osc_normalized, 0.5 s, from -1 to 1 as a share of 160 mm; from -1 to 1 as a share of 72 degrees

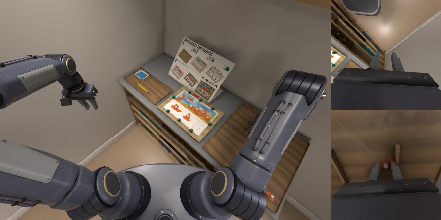R 386 -538 21, 0 0 -100, 72 70 -1, 28. L 397 336 272, 0 0 -100, -1 100 0, 30. Base. Head 0 56. Camera 44 -1 768, 56 0 -83, 0 -100 0

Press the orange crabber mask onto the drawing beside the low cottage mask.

[0.000, -0.001, 0.035, 0.000, 0.000, 0.000, 1.00, 0.000, 0.000, 0.000, 0.000, 0.000, 0.000, 0.45, 0.000, 0.000, 0.000, 0.000, 0.000]
